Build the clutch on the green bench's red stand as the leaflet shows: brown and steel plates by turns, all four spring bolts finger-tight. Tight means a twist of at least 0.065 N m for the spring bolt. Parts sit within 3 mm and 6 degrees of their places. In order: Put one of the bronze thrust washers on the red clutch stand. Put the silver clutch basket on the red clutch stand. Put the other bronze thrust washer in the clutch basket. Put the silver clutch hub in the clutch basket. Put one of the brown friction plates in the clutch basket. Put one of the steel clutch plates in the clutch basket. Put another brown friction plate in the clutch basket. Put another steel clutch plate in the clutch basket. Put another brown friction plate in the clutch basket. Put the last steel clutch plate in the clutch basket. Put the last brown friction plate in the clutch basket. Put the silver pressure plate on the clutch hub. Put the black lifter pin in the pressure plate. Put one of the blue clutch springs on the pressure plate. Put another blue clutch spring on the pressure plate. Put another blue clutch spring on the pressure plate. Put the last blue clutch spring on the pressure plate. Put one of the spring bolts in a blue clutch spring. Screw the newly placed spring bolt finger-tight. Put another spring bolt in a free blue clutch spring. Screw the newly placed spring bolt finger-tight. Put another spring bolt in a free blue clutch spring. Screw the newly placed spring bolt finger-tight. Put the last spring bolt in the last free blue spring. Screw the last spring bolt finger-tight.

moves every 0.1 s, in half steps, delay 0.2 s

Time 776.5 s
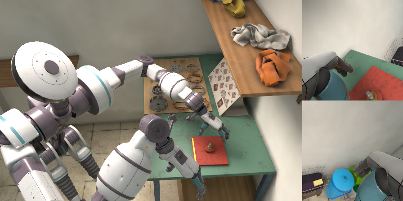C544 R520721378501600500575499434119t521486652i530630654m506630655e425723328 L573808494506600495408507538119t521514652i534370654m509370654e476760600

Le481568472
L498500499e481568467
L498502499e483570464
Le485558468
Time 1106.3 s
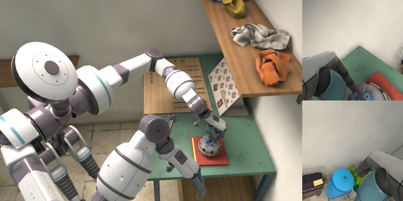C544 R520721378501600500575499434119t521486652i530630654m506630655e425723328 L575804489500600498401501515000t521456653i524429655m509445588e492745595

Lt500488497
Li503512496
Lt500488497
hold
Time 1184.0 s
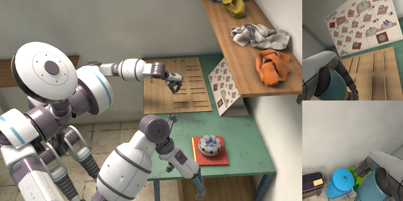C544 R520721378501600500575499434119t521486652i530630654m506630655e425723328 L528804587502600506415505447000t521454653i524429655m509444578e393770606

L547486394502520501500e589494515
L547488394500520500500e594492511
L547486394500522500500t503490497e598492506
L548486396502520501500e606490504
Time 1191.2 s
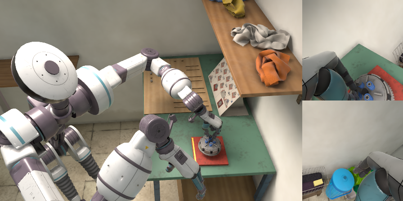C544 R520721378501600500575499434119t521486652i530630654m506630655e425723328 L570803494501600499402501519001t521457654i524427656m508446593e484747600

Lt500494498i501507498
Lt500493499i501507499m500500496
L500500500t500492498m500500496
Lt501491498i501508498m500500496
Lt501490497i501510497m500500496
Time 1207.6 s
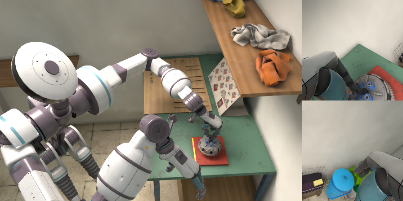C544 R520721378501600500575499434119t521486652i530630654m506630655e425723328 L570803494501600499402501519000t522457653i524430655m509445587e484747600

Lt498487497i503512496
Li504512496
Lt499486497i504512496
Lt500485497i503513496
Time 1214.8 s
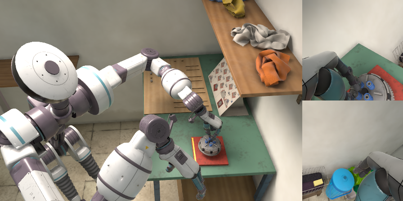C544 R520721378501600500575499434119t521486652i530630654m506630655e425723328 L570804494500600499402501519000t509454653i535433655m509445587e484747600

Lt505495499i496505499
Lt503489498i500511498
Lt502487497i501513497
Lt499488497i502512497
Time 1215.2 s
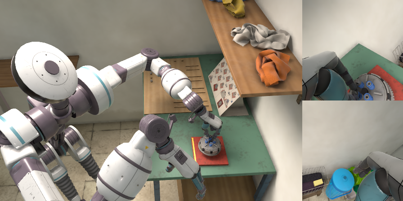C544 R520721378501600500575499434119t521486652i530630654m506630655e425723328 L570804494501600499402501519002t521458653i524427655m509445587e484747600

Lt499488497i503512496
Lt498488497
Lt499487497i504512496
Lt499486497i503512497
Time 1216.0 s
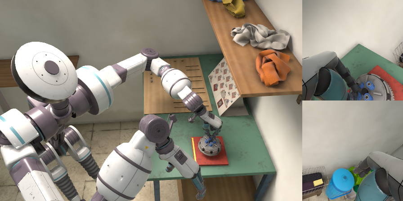C544 R520721378501600500575499434119t521486652i530630654m506630655e425723328 L570803494501600499402501519000t516454653i529433656m509445587e484747600

Lt496498499i503501499
Lt494500499i505498499
Lt496501500
Lt501505500i500492500
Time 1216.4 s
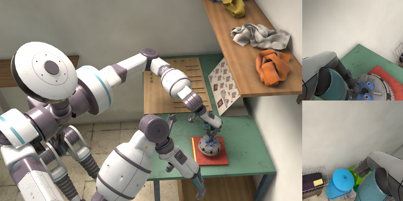C544 R520721378501600500575499434119t521486652i530630654m506630655e425723328 L570803494501600499402501519000t512452654i533436655m509445587e484747600

Lt508507500i494491501
Lt512508500i489492501
Lt511504499i490495500
Lt507498499i494501499
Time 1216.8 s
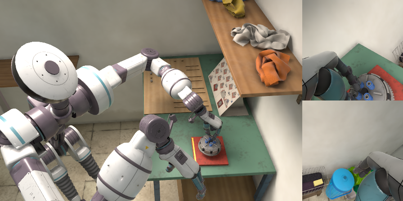C544 R520721378501600500575499434119t521486652i530630654m506630655e425723328 L570804494500600499402501519000t511455653i534431655m509445587e484747600

Lt504491498i499509498
Lt502487498i501513498
Lt499488497i502513497
hold
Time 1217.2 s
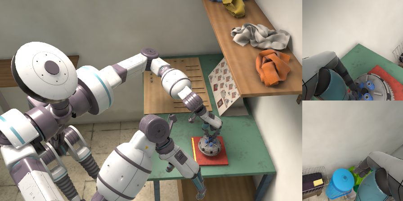C544 R520721378501600500575499434119t521486652i530630654m506630655e425723328 L570804494500600499402501519000t522457653i524429655m509445587e484747600

Lt499488497i503512496
Lt499488497i504512496
Lt498487497
Lt499486497i504512496
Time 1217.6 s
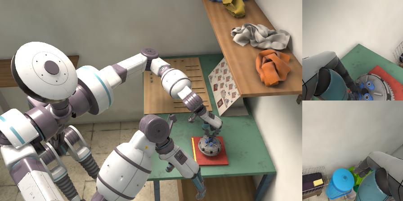C544 R520721378501600500575499434119t521486652i530630654m506630655e425723328 L570804494501600499402501519000t520456653i525431655m509445587e484747600

Lt499486497i502513496
Lt501486498i502513497
Lt502486498
Lt497497500i503502500
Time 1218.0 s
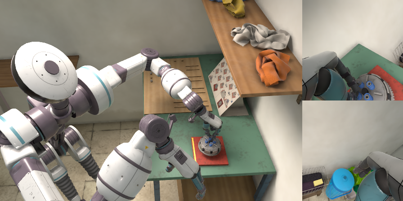C544 R520721378501600500575499434119t521486652i530630654m506630655e425723328 L570803494501600499402501519000t516454653i531433655m509445587e484747600

Lt494499499i504499499
Lt495501499i505498499
Lt499503500i502495500
Lt505507500i496492501
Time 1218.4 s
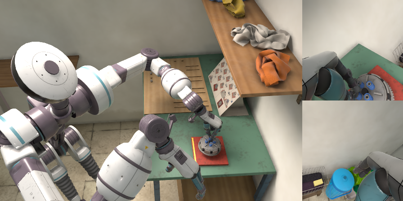C544 R520721378501600500575499434119t521486652i530630654m506630655e425723328 L570803494501600499402501519000t511452654i534436655m509445587e484747600

L500500500t511508500i490492501
Lt512507500i489493501
Lt508501500i492498500
Lt505493498i497506498
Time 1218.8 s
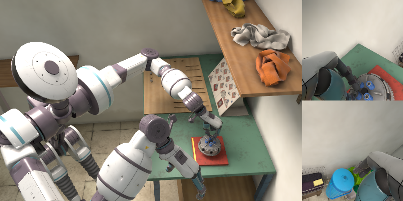C544 R520721378501600500575499434119t521486652i530630654m506630655e425723328 L570804494501600499402501519000t514457653i532430655m509445587e484747600

Lt503487497i501513497
Lt500487497i502514497
hold
Lt499488497
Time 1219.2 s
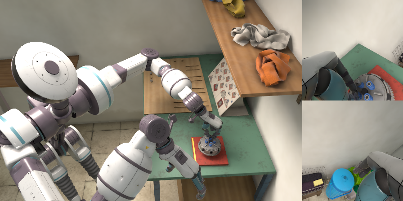C544 R520721378501600500575499434119t521486652i530630654m506630655e425723328 L570804494501600499402501519000t522457653i524430655m509445587e484747600

Lt499488497i503511496
Lt499487497i504512496
Lt499487497
Lt500486497i503512496
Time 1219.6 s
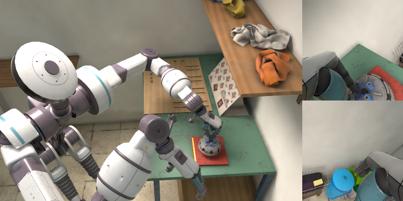C544 R520721378501600500575499434119t521486652i530630654m506630655e425723328 L570804494501600499402501519000t520456653i525431655m509445587e484747600

Lt500486497
hold
Lt497498500i502501500
Lt496500500i503499500
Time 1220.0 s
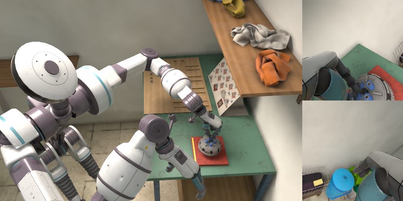C544 R520721378501600500575499434119t521486652i530630654m506630655e425723328 L570804494501600499402501519000t516454654i530433655m509445587e484747600

Lt495501499i505497500
Lt498502499i503496500
Lt502504499i498495500
Lt508506500i493493500
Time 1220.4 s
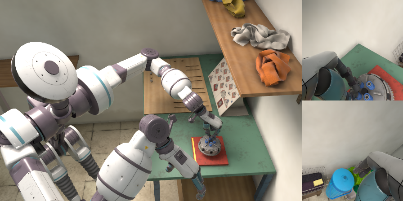C544 R520721378501600500575499434119t521486652i530630654m506630655e425723328 L570804494501600499402501519000t511454653i534433655m509445587e484747600

Lt510505501i490494501
Lt509502500i493497500
Lt505496499i496504499
Lt503489498i500511498
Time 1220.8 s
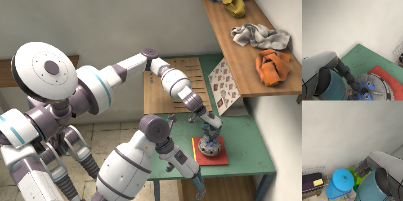C544 R520721378501600500575499434119t521486652i530630654m506630655e425723328 L570804494501600499402501519003t517459653i528427655m509445587e484747600

Lt502487498i501513498
Lt499488497i502512497
hold
Lt499489497
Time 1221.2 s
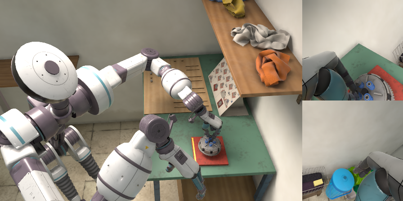C544 R520721378501600500575499434119t521486652i530630654m506630655e425723328 L570804494501600499402501519000t522457653i524430655m509445587e484747600

Lt500489497i502511497
hold
Lt501488497
Lt501488497i503511496
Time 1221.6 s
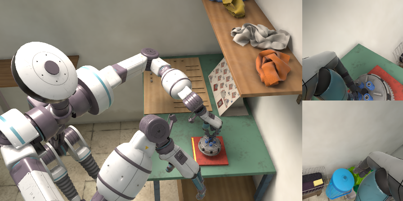C544 R520721378501600500575499434119t521486652i530630654m506630655e425723328 L570804494501600499402501519000t519456653i525431655m509445587e484747600

hold
Lt501488497
Lt500501500i500498500
Lt499504500i501495500
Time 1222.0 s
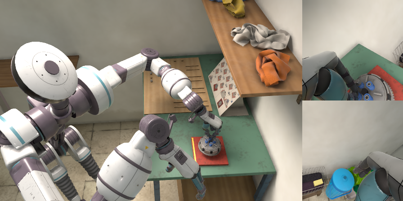C544 R520721378501600500575499434119t521486652i530630654m506630655e425723328 L570804494501600499402501519000t518455653i527432655m509445587e484747600

Li501495500
Lt501503500i500496500
Lt503502500i498497500
Lt504502500i496498500
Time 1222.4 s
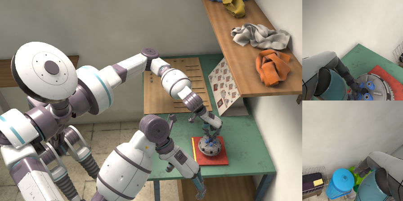C544 R520721378501600500575499434119t521486652i530630654m506630655e425723328 L570804494501600499402501519001t517458653i528428655m509445587e484747600

Lt504501500
Lt502497500i498503500
Lt502491499i500509499
Lt502486497i502513497
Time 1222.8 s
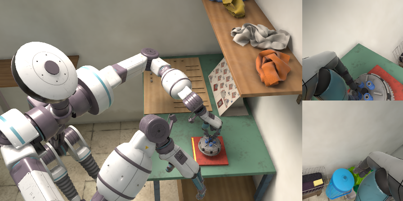C544 R520721378501600500575499434119t521486652i530630654m506630655e425723328 L570804494500600499402501519005t521461653i525426655m509445587e484747600

Lt499487497i502514497
L500502500
hold
hold
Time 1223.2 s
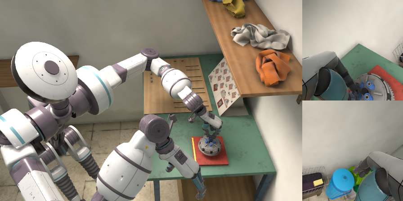C544 R520721378501600500575499434119t521486652i530630654m506630655e425723328 L570804494501600499402501519000t522457653i525430655m509445587e484747600

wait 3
Li502511496
hold
Lt503489497i502509497
Lt502494498i501504498
Lt500502499i500497499
Lt500504500i500495500
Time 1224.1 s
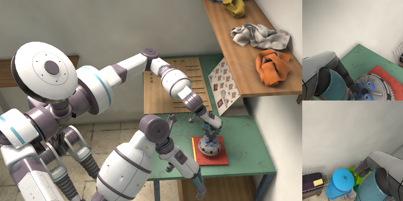C544 R520721378501600500575499434119t521486652i530630654m506630655e425723328 L570804494501600499402501519000t521457654i525431655m509445587e484747600

Lt499504500
hold
hold
hold
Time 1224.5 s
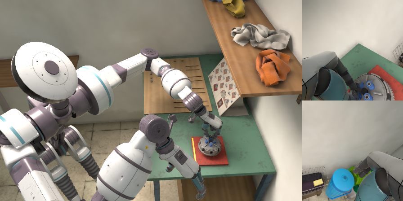C544 R520721378501600500575499434119t521486652i530630654m506630655e425723328 L570804494501600499402501519005t521461653i525426655m509445587e484747600

Lm500500501
Lt500499500i499499500m500501504
Li499498500m500501505
Lt500498500i499502500
Lt500495500i500506500m500500502
Lt500494500
Lt500499500i500503499
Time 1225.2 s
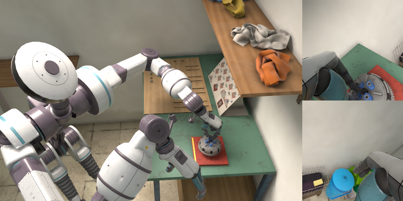C544 R520721378501600500575499434119t521486652i530630654m506630655e425723328 L570804494500600499402501519004t521460653i524425655m509446592e484747600

Lt501496499i501505498m500500499
Lt501494498i501507498m500500497
Li501506498m500501496
Lt501493498i501507498m500500496
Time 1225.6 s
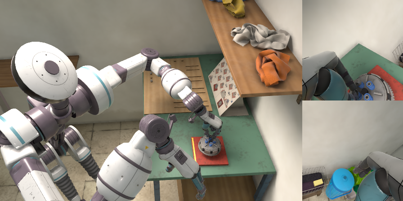C544 R520721378501600500575499434119t521486652i530630654m506630655e425723328 L570804494501600499402501519000t521458654i524429655m508446592e484747600

Lm500500496
Lm500500496
Lm500500497
hold
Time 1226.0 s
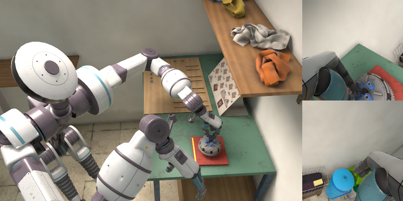C544 R520721378501600500575499434119t521486652i530630654m506630655e425723328 L570804494501600499402501519000t521457653i524430655m509446587e484747600

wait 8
Lm500500501
Lt500503500i501497500m500500503
Lt500505500i501495500m500500504
Li500496500m500500504
Li499497500m500500503
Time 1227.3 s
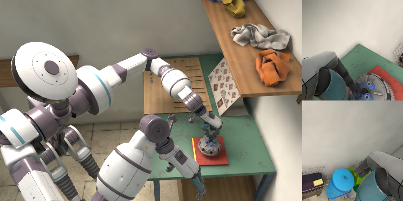C544 R520721378501600500575499434119t521486652i530630654m506630655e425723328 L570804494501600499402501519001t521458653i525429655m509446587e484747600

Lt501501500m500499503
Lt501499500i499500500
Lt501496500i500504500
Lt501490498i501510498m500500501
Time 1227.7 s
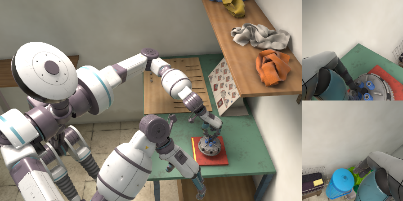C544 R520721378501600500575499434119t521486652i530630654m506630655e425723328 L570804494500600499402501519006t521462653i524425655m509445591e484747600

Lt502486497i502514497m500500501
Lt499488497i502513497m500500502
hold
Lt498488497i502511496
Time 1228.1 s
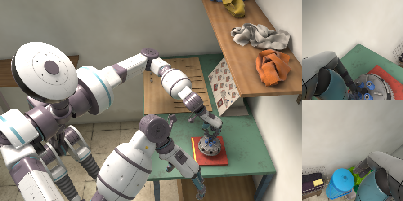C544 R520721378501600500575499434119t521486652i530630654m506630655e425723328 L570804494501600499402501519000t522457653i524430655m509445592e484747600

Lt498488497i503511496
Lt498487497i504511496
Lt498486498i505512497
Li504512497
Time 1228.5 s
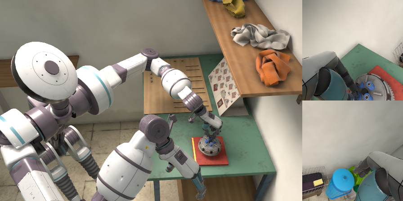C544 R520721378501600500575499434119t521486652i530630654m506630655e425723328 L570804494501600499402501519000t519456653i526431655m509445594e484747600

Lt499486498i502512497
Lt501486498i500511497
Lt496498499i503500500
Lt495500499i505497500
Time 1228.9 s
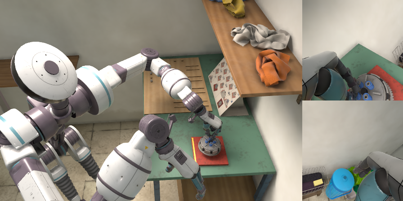C544 R520721378501600500575499434119t521486652i530630654m506630655e425723328 L570804493501600499402501519000t514452654i532437655m509445594e484747600

Lt494501499i505495500
Lt498503500i502493501m500500501
Lt504507500i496492501
Lt510509500i490491501
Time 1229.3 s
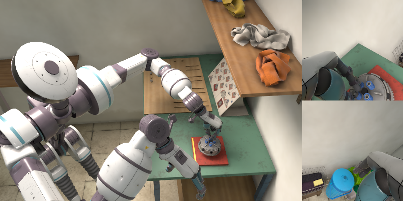C544 R520721378501600500575499434119t521486652i530630654m506630655e425723328 L570804494500600499402501519000t508452653i536434654m509445594e484747600

Lt513507500i489492501
Lt509502499i492497500
Lt505494499i497506499
Lt503488498i501512498
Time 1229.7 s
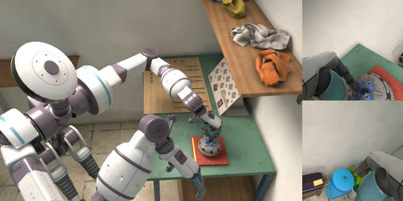C544 R520721378501600500575499434119t521486652i530630654m506630655e425723328 L570804494501600499402501519005t519461653i526425655m509445594e484747600

Lt502487498i502513497
Lt499488497i502512496
Lt498488497
Lt498488497i503512496
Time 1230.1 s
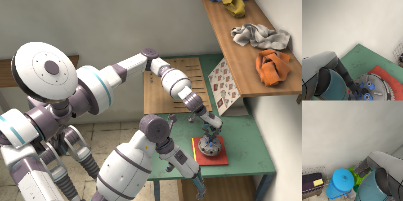C544 R520721378501600500575499434119t521486652i530630654m506630655e425723328 L570804494501600499402501519000t522457653i524430655m509445594e484747600

Lt498487497i504512497
Lt498486497i504512497
L500502500i504513496
Lt500486497
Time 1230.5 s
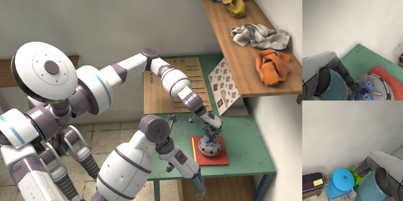C544 R520721378501600500575499434119t521486652i530630654m506630655e425723328 L570804494501600499402501519000t518456653i527431655m509445594e484747600

Li501512497
Lt503488498i500511497
Lt496499500i504500500
Lt494501500i505497500
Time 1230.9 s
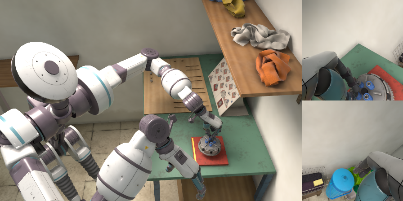C544 R520721378501600500575499434119t521486652i530630654m506630655e425723328 L570804494501600499402501519000t513452653i532435655m509445594e484747600

Lt496503500i504495500
Lt501506500i498493500
Lt508508500i492492500
Lt513508500i489492501
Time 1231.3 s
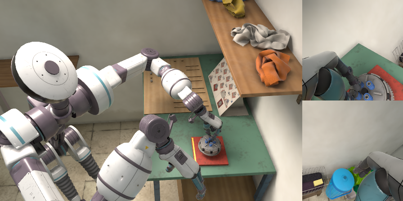C544 R520721378501600500575499434119t521486652i530630654m506630655e425723328 L570804494500600499402501519000t508453653i537434655m509445594e484747600

Lt511504500i491495501
Lt507497499i495502500
Lt503490498i499510498
Lt502486497i502513497
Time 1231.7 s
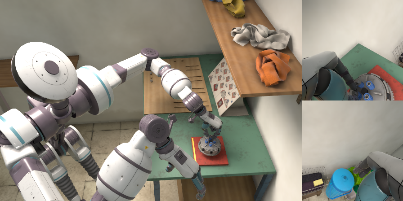C544 R520721378501600500575499434119t521486652i530630654m506630655e425723328 L570804494501600499402501519005t521461653i525426655m509445594e484747600

Lt499488498i502512497
hold
Lt498489497i502511496
Lt498488497i503511496
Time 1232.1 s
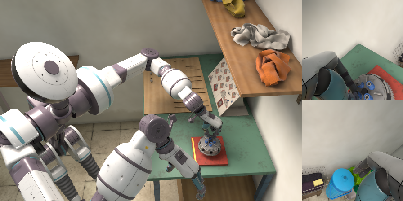C544 R520721378501600500575499434119t521486652i530630654m506630655e425723328 L570804494501600499402501519000t521456653i525430655m509445594e484747600

Li504512496
Lt499487498i504512497
Lt499486498i503512497
Li502512497
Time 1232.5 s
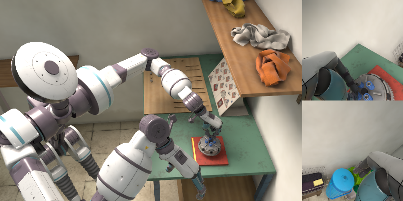C544 R520721378501600500575499434119t521486652i530630654m506630655e425723328 L570804494501600499402501519000t517455653i528432655m509445594e484747600

Lt502487497i501512496
Lt497498500i503501500
Lt495501500i505498500
Lt495502500i504496500
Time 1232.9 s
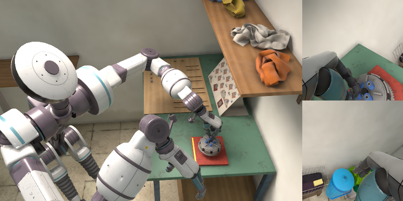C544 R520721378501600500575499434119t521486652i530630654m506630655e425723328 L570804494501600499402501519000t512451653i533436655m509445594e484747600

Lt500505500i501494500
Lt506507500i495492500
Lt512508500i490491501
Lt512506500i489493501
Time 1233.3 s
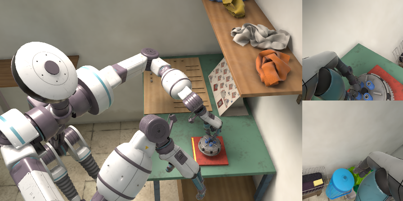C544 R520721378501600500575499434119t521486652i530630654m506630655e425723328 L570804494500600499402501519000t509454654i536433654m509445594e484747600

Lt508501499i493498500
Lt504493498i498507498
Lt502487497i501513497
Lt499487497i502513497
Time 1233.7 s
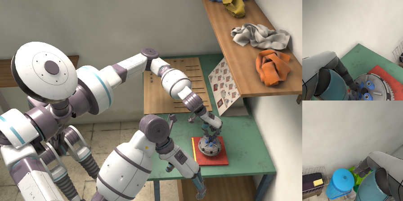C544 R520721378501600500575499434119t521486652i530630654m506630655e425723328 L570804494500600499402501519003t522460653i524427655m509445594e484747600

hold
L500502500t498489498i502511497
Li503511497
Lt499488497
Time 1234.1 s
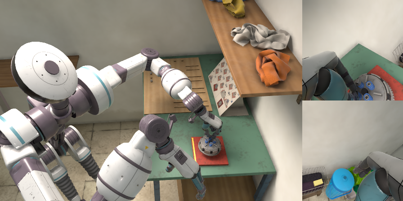C544 R520721378501600500575499434119t521486652i530630654m506630655e425723328 L570804494501600499402501519000t520456653i525431655m509445594e484747600

Lt499487497i504511496
Lt499486497i503512496
Li503512497
Lt501486498i501512497
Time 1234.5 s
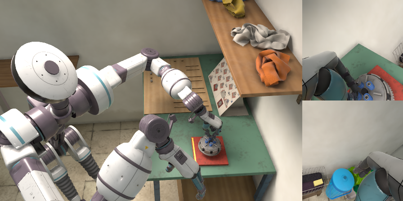C544 R520721378501600500575499434119t521486652i530630654m506630655e425723328 L570804494501600499402501519000t517455653i529433655m509445594e484747600

Lt496497500i503502500
Lt495499500i504499500
Lt494500499i505497500
Lt498503499i503495500
